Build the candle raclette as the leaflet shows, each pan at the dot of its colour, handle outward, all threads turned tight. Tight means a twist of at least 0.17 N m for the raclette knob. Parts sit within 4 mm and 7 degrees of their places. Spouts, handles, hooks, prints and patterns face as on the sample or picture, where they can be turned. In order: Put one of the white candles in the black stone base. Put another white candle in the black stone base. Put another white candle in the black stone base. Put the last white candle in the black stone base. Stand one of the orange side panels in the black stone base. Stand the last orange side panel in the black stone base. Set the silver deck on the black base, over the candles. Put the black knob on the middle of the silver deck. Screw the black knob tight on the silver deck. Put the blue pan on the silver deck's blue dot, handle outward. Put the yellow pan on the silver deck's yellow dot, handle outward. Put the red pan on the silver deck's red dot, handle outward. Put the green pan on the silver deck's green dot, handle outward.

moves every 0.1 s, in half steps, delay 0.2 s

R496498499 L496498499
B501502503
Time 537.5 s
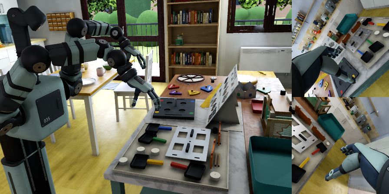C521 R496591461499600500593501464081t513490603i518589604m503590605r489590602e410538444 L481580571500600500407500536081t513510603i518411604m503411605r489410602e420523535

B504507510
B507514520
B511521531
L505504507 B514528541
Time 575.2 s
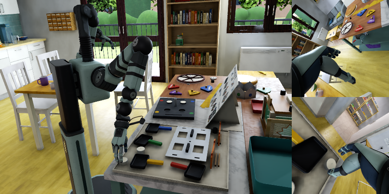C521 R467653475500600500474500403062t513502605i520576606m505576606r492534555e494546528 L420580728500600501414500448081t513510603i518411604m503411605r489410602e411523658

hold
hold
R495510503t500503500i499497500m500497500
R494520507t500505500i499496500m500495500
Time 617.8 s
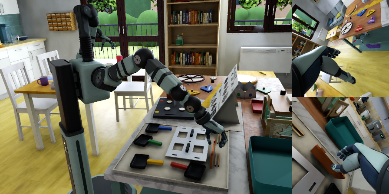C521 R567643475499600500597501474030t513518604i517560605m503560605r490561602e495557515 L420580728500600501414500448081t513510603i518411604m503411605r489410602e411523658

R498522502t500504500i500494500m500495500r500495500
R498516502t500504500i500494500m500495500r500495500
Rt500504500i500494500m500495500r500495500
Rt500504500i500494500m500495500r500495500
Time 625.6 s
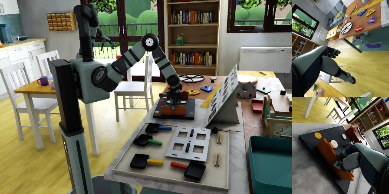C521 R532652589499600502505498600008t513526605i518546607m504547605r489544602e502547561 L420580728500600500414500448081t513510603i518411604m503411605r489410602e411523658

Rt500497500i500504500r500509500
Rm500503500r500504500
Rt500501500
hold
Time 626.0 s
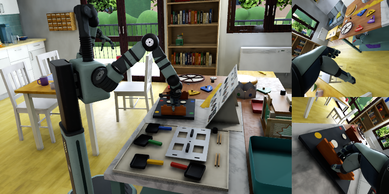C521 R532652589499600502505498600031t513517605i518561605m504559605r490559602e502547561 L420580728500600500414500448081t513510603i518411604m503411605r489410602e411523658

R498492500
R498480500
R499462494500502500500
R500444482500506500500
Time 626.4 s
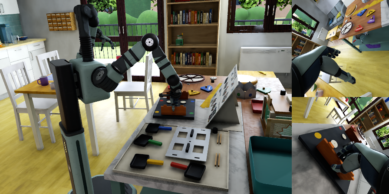C521 R532651589499600502505498600030t513518605i518561605m504560605r490561602e502547561 L420580728500600500414500448081t513510603i518411604m503411605r489410602e411523658

R503446458500514500500
R509464424500526500500
R514484403500534502500
R517498397500538502500
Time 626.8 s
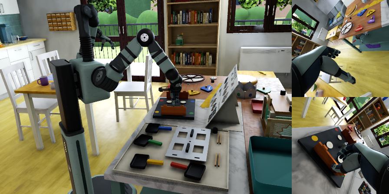C521 R533641585499600502510498599030t513518605i518561605m504560605r490561602e496540558 L420580728500600500414500448081t513510603i518411604m503411605r489410602e411523658

R517506397498538500500
R516510399498536500500
R514512401498536500500
R514516401500538500500
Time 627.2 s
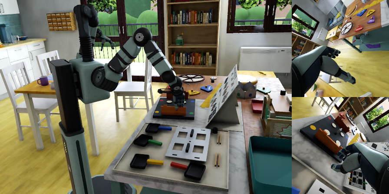C521 R537640563499600501537499593030t513518605i518561605m504560605r490561602e494538546 L420580728500600500414500448081t513510603i518411604m503411605r489410602e411523658

R514518399500538500500
R514520399498536502500
R514522403498536502500
R516524403498536500500
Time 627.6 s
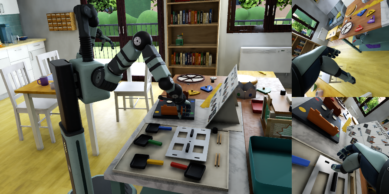C521 R541643541500600501562499579030t513518605i518561605m504560605r490561602e493542534 L420580728500600500414500448081t513510603i518411604m503411605r489410602e411523658

R514528411498534500500
R511532425498528500500
R506530446500520500500
R503524468500512500500
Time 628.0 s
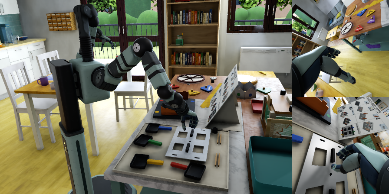C521 R545648522499600501578500562030t513518605i518561605m504560605r490561602e494548524 L420580728500600500414500448081t513510603i518411604m503411605r489410602e411523658

R501516486498506498500
hold
R496498501
hold
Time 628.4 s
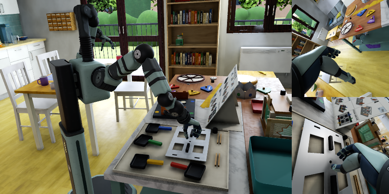C521 R547655511499600500586500551030t513518605i518561605m504560605r490561602e495553519 L420580728500600501414500448081t513510603i518411604m503411605r489410602e411523658

hold
hold
hold
R498498502
hold
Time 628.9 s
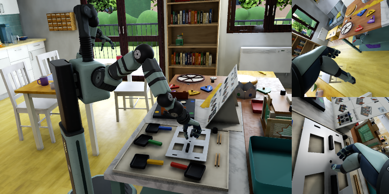C521 R546655511500600500586500551030t513518605i518561605m504560605r490561602e495553519 L420580728500600501414500448081t513510603i518411604m503411605r489410602e411523658

hold
R498498502
Rt500497500i499504501m500497498
Rt500489501i498513502m500486489r500489494
Rt500479500i496522500m501478474r501477481
Rt500476499i496522498m501481467r502475464
Rt500482498i497515497m501490472r502486462
Rr501495477
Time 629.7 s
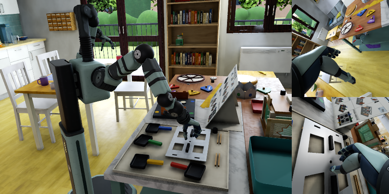C521 R546655512500600500586500551036t512511605i517570607m504550598r490554599e495553519 L420580728500600501414500448081t513510603i518411604m503411605r489410602e411523658

Rr500499491
Rm500501496r500500495
R498500502
R495512503
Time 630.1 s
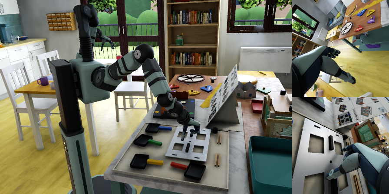C521 R546655512500600500586500551059t512490603i513589604m505536565r492533559e495553519 L420580728500600501414500448081t513510603i518411604m503411605r489410602e411523658

R491526502
R494526501
R496520501
R498516502
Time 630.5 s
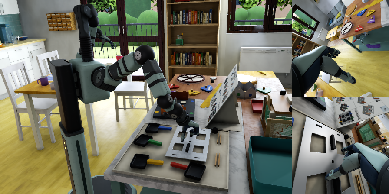C521 R546658512500600500586500551060t512490603i513589604m505537562r492534555e496555519 L420580728500600501414500448081t513510603i518411604m503411605r489410602e411523658

R498512502
hold
R498500500
hold
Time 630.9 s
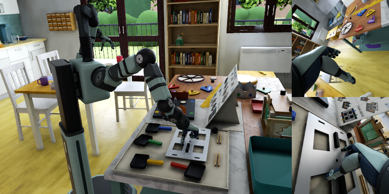C521 R546662512500600500586500551060t512490603i513589604m505537562r492534555e497558517 L420580728500600501414500448081t513510603i518411604m503411605r489410602e411523658

hold
Rt500501500i499498500
Rt500504501i499495501
Rt500505501i500496501
Rt500507501i500495501
Rt500507501i500493501
Rt500501500i500495500
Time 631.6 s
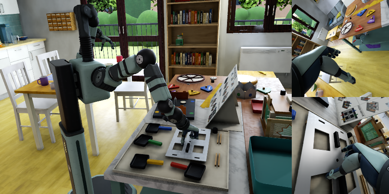C521 R546663512500600500586500551054t513494604i512585605m505537562r492534555e497558517 L420580728500600501414500448081t513510603i518411604m503411605r489410602e411523658

Rt500513502i500486502m500500499r500500499
Rt501529501i502473501m500500497r500500497
Rt502541498i503462498
Rm500500497
Ri502463497m501500497r500500498
Rr500500498
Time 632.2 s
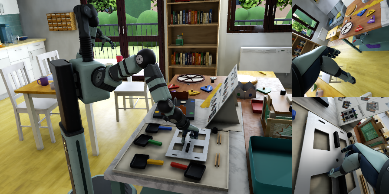C521 R546662512500600500586500551048t513498605i513580606m505537560r492534553e497558517 L420580728500600501414500448081t513510603i518411604m503411605r489410602e411523658

Rm500500497r500500498
R498496502
R498488500m500500498r500500498
R498476500m500500498
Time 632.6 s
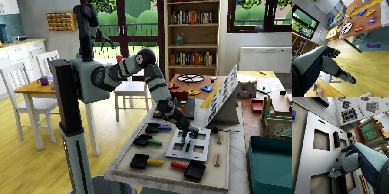C521 R546662512500600500586500551048t512498605i513580606m505537556r492534550e497558517 L420580728500600501414500448081t513510603i518411604m503411605r489410602e411523658

R498456502500500500500
R497440503m500501498r500501498
R496416507
R496396509e483442549
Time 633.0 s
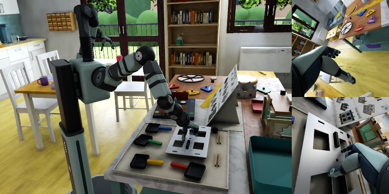C521 R546656512499600500586501551048t513498605i512580606m505537554r492534549e496555519 L420580728500600501414500448081t513510603i518411604m503411605r489410602e411523658

R497388514e488446565
R497396522r500501500e488452565
R494424554500498500500
R493456587500496500500
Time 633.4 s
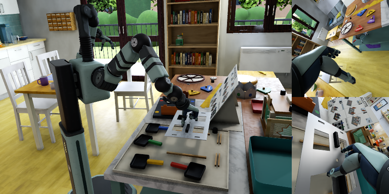C521 R546635514499600500586500550048t513498605i512580606m505538553r492535547e492543529 L420580728500600501414500448081t513510603i518411604m503411605r489410602e411523658

R493480605
R492494609500496500500
R492500609
R492500609500496500500
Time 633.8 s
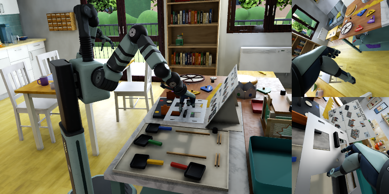C521 R545627533499600500585501552048t513498605i512580606m505538553r492536547e489534545 L420580728500600501414500448081t513510603i518411604m503411605r489410602e411523658

R491502606
R492502609
R492504607500496500500
R492506607
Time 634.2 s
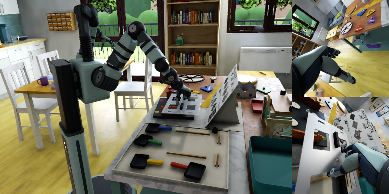C521 R543629557499600499584501554048t513498605i512580606m505538553r492536547e486532562 L420580728500600501414500448081t513510603i518411604m503411605r489410602e411523658

R492508607502496498500
R492510607
R492512607500496500500
R492512607500496500500e475514556
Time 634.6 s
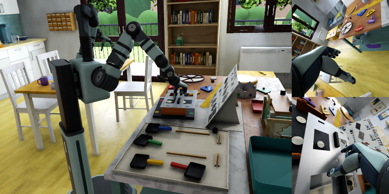C521 R542630578499600500583501556048t513498605i512580606m505538553r492536547e482533579 L420580728500600501414500448081t513510603i518411604m503411605r489410602e411523658

R493516605e481506529
R494516601502498498500e492504510
R494520591e503506507
R495524577500498500500e513510505
